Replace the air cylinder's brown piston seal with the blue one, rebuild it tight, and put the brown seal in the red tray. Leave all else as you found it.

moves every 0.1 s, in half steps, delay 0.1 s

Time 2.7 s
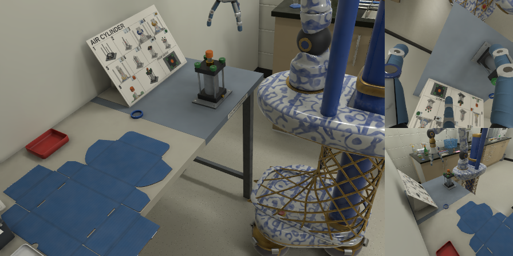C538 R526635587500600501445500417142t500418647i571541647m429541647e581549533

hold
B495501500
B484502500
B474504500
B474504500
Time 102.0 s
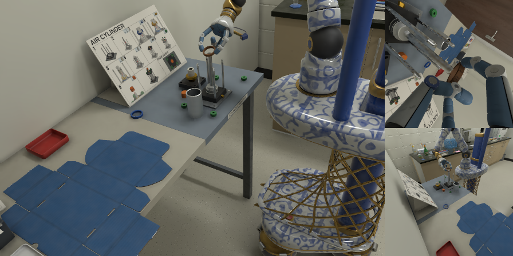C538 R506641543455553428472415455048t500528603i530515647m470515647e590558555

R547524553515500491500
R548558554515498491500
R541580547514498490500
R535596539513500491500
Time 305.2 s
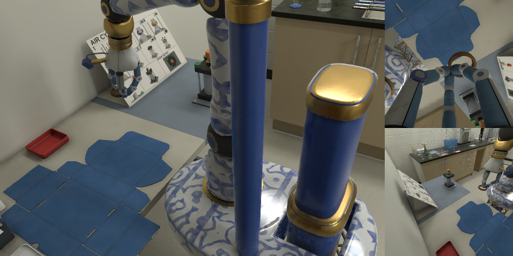C538 R441627454485599508504493600001t500494645i510507646m494505645e511548398

hold
B500502500
hold
hold
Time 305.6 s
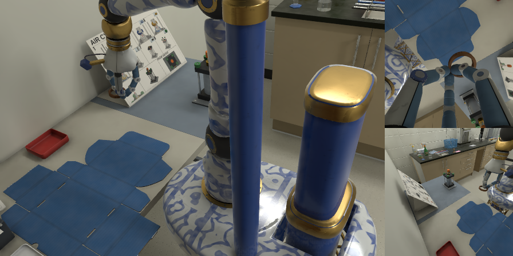C538 R440627453485599508504493600001t500494645i510507646m494505645e510548397

hold
hold
hold
R482510505
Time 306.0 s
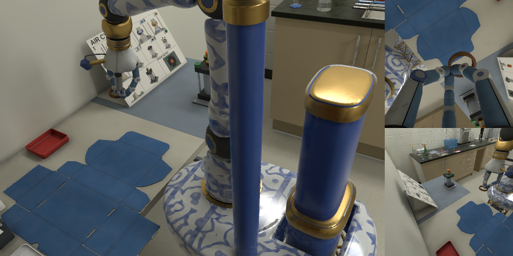C538 R440627453484599508504493600001t500494645i510507646m494505645e510548397

R462522511
R440538516
R425546521
R416550525t500508496i482489488m513498494
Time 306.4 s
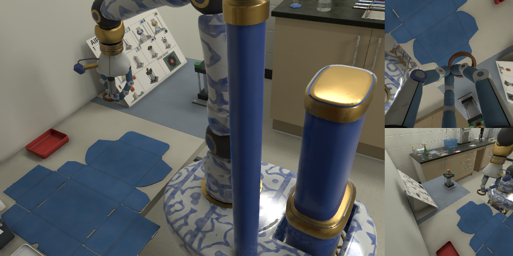C538 R431633455485599507504493600001t500494645i510507646m494505645e503548409

R411554524
R410554523
R411552524
R413554525
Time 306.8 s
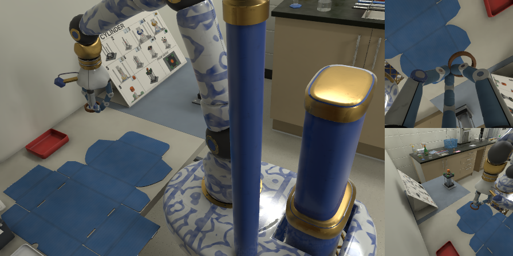C538 R412644461485599507504494600001t500494645i510506646m494505645e488554426

R410554526
R410554526
R410554526
R410554526
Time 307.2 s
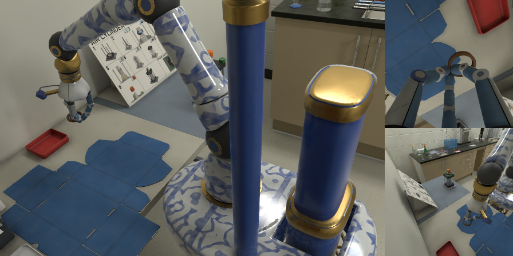C538 R395655465485599507504494600001t500494645i510506646m494505645e475563435

R410554526
R411552524
R411552524503500502500e428590521
R413552525
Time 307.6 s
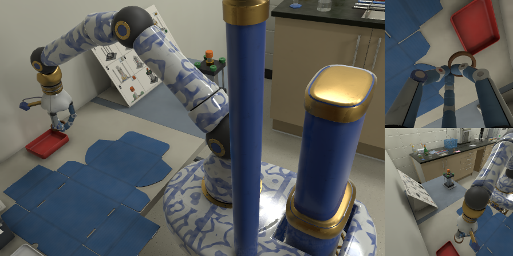C538 R376666471485599506504494600001t500494645i510506646m494505645e458579441

R417550523
R432540518
R451528514
R475514510
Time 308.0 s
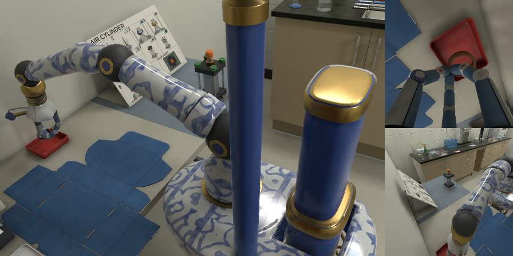C538 R357677476485599507504493600001t500494645i510506646m494505645e441606442

R491504504502498501500
hold
hold
R500508507503500507500
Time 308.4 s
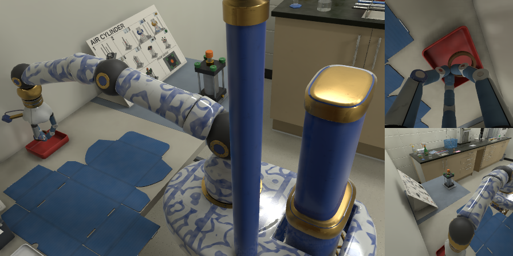C538 R355678476485599508503493600001t500494645i510506646m494505645e440609442

R501518510507500511500
R502522511506500513500
R502522508504500509500
R501522506
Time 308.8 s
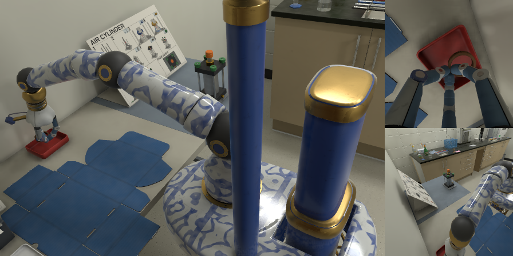C538 R355682478478597511504490599001t500494645i510506646m494505645e443603444

R501522503501500503500
R500522500
R500520500
R500514500i481490487m513497493
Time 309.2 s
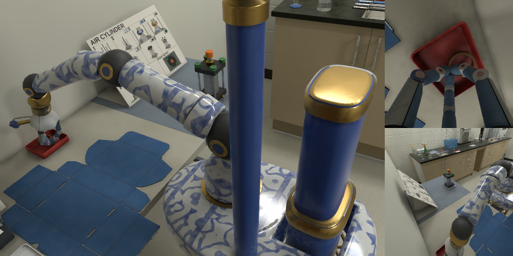C538 R355687479476596511504489599001t500494645i510506646m494505645e443605445

R500504500
hold
hold
Rt500504498i490495494m507498497
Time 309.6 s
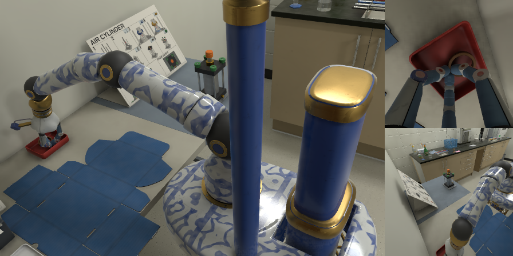C538 R355688479476596512504489599001t500494645i510507646m494505645e443605445

Rt500499500i500499500m501500500
Ri501500500m499501500
Rt500498500i501501500m498501500
Rt500498500i500501499m498501500
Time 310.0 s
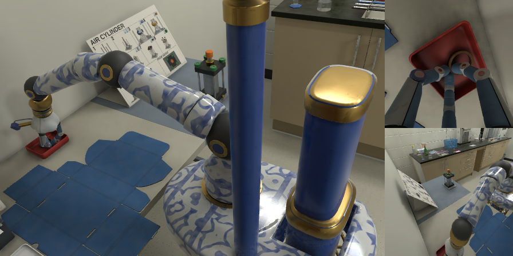C538 R355688479476596512504489599004t500493645i512508647m493505645e443605445

Rt500497500i501501499m497502500
Rt500487501i507504500m490505501
R500498500t500478501i513507500m483509501
R500488500t500471501i516509501m476512501
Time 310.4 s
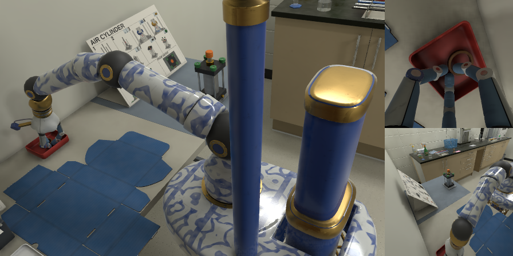C538 R355688479476596512504489599014t500487645i516510646m489508645e443605445

R500478500t500468499i517509500m472515499
R500460500t500479499i517509500m478512499
R501446498t500493500i511506500m490505500
R510428495t500502501i505502500m499500501
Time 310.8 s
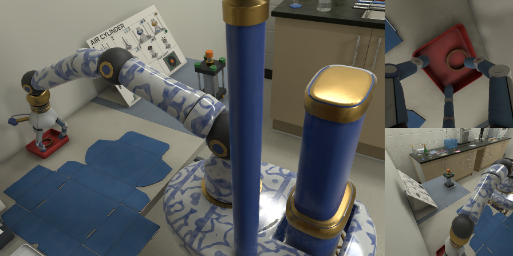C538 R355680479476596512504489599075t500453645i537521646m460523645e444601444

R521412490m503498501
R537408483
R544410478t500501501
R548412476i499500500e550426489
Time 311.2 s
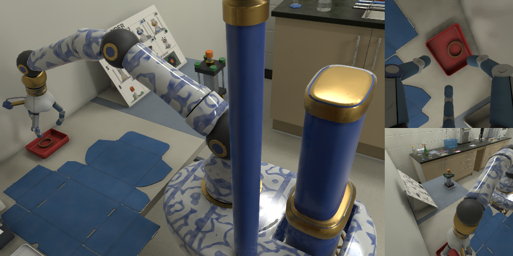C538 R361664476476596512504489599071t500456646i538522646m462521646e449590442

R546416477e548436488
R537434483e536454488
R526454486
R514476492
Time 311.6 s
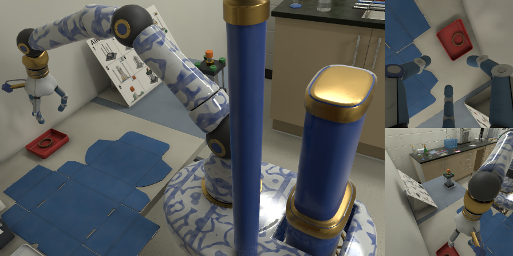C538 R370647471476596512504489599070t500457647i537522646m462521646e461574438

hold
hold
hold
hold
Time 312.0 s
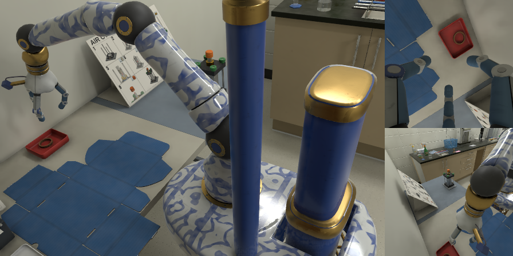C538 R371646471476596512504489599070t500457647i537522646m462521646e461573438

hold
hold
hold
hold
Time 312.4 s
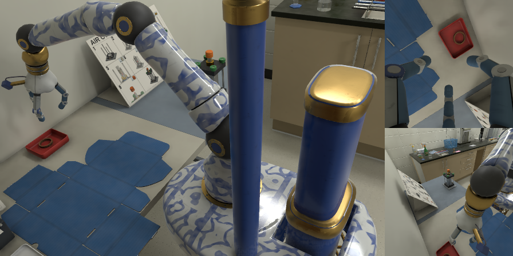C538 R371646471476596512504489599070t500457647i537522646m462521646e461573438

hold
hold
hold
hold
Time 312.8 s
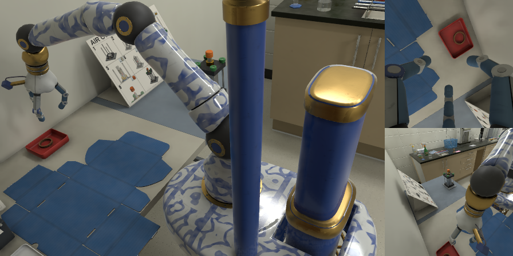C538 R371646471476596512504489599070t500457647i537522646m462521646e461573438

done
